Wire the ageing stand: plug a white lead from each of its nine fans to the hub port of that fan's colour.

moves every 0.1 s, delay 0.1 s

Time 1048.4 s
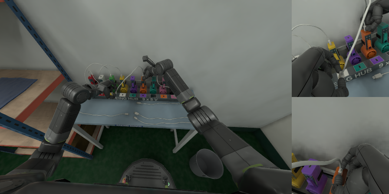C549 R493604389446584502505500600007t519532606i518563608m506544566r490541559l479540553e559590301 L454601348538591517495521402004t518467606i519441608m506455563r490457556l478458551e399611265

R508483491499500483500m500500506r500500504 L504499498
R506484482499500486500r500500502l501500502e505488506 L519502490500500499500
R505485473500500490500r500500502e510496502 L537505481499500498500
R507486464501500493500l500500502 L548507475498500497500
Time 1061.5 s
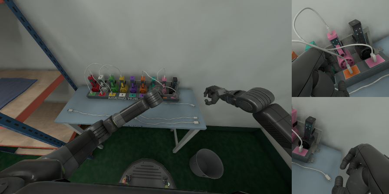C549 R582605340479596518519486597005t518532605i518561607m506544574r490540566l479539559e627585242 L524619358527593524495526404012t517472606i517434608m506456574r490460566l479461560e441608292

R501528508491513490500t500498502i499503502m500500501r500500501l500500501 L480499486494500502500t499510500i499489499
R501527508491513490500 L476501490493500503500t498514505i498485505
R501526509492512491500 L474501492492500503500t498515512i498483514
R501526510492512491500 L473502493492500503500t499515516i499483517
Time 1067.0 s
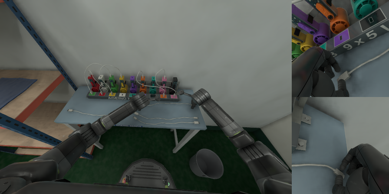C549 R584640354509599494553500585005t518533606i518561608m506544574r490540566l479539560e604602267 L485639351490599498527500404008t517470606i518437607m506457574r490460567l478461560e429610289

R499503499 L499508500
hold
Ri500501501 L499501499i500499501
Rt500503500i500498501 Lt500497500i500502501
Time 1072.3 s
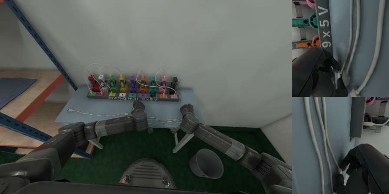C549 R573640338570567524467500594000t517536606i518558607m507544573r490540565l479539558e610603256 L477640347437567540447500415004t517466606i518440607m506456573r490460565l479461558e418605290

R500500499i504484491m500500497r500500497 L499499499499500500500t503483491m500500497r500500497l501500497
R500495499499501504500m500500497l501500498 L498494500497500496500m500500497
R501489500497501509500m500500497r500500497l500500498e509490501 L497487501495499491500m500500497r500500497l500500498
R501483501497502513500t502516490i503486491m500500497r500500497l500500498 L499478502494498487500t501486492i503513492m500500497r500499497l500500498
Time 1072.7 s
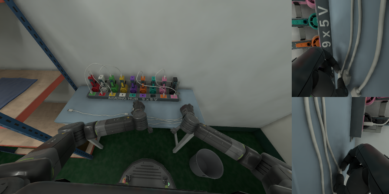C549 R573640338569568524467500595000t517536606i518558607m507544569r490540561l479539555e610603256 L477640346438568539447500415003t518466606i518440608m506457569r490460561l479461555e417605289

R499480501498502514500t501512493i502490494m500500497l500500498 L501473502495497484500t500491495i502509495m500500497l500500498
R498479500499503516500t501508495i501493496m500500497r500501497l500501498 L503470502495496483500t500492496i502508496m500500497r500499497l500499498
R497478501499504517500i501493497m500500497l500501498 L504469501495495482500m500500497e495494504
R497478501498504517500m500500497 L505469502495495482500m500499498r500499498
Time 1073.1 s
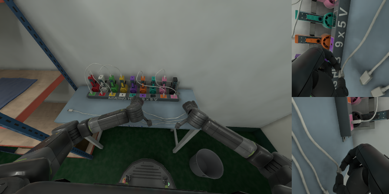C549 R573634338556581520470497595000t518535606i518558607m507544566r490540558l479539553e614598256 L478631347452582531450504413003t518466606i519440608m506457565r490459558l479461552e414603290

R496479502498504517500m500501498r499501499l500501499 L507469503495495481500
R496480502499505517500 L509474503495495481500m500499499r500499499l500499499
R494482502499505517500 L512480503495495481500
R493483502499504517500r500502499l500501499 L515487504495495481500
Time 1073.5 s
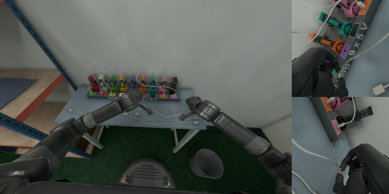C549 R571626339536592515477493597001t518535606i518558608m507545563r490542557l478541551e617595255 L482619348474594522458510410004t518466606i519440608m506456563r490458556l479460551e414602291

R492485503499504517500 L517492505496495481500
R491487504499504517500 L520498506496494481500
R489489505499504517500 L522502506495494482500
R488489505499504517500 L524503507495495482500
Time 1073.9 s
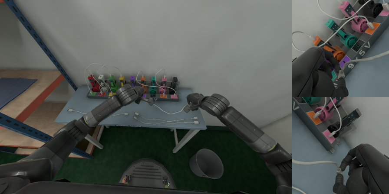C549 R567620340513598512485490598001t518535606i518558608m507545563r490543556l478542550e618594255 L490616350498599515468513406004t518466606i519440608m506455563r490458556l478459551e417605290

R488490505499504518500e499501500 L523504507496495481500
R487490505499505518500 L522504507496495481500
R487490505499505518500 L522504508496495482500e512509493
R487490505499504517500 L521505511496495482500e512508495
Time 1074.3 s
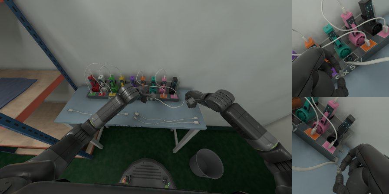C549 R561616342490599510494489599001t518535606i518558608m507545563r490543556l478542550e617595255 L500618352522597509479514403004t518466606i519440608m506455563r490458556l478459551e423609287

R488490505499504517500 L518506515496495482500
R487491505499504517500 L514506518496496483500i501509495r499499500l500499500
R488491504499504516500 L510505522496496485500t500493497i500508496
R492494503499503510500 L506507526497496487500
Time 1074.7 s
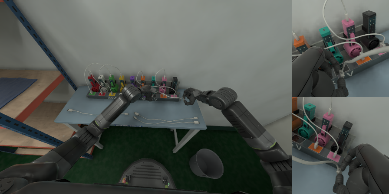C549 R556613344466594510502490600001t518535606i518558608m507545563r490543556l478542550e615598255 L509620358545589505488512401004t518466606i519440608m506455563r490458556l478459551e428612285

L502508528498496488500t501490495i502510495
L500508524499498491500
L500508517499499495500t501489494i502511494e500495506
L499505508500499498500t501490495e497495505
